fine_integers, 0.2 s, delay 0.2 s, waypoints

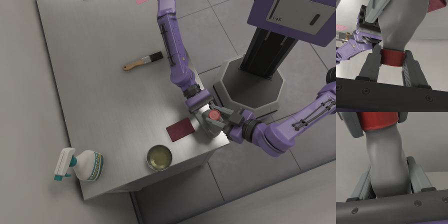R 617 -135 83, 56 81 -17, 83 -56 0, 51. L 614 -141 168, -16 -85 -50, 98 -18 0, 38. Camera 860 -130 927, -25 -20 -95, -41 91 -8
61735,-13511,8324,-17932,-9425,-15109,5087,61433,-14071,16787,17472,14513,-10139,3810

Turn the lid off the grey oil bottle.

61793,-13533,8170,-17949,-9450,-15044,4104,61573,-14080,16834,14405,16819,-8352,2827
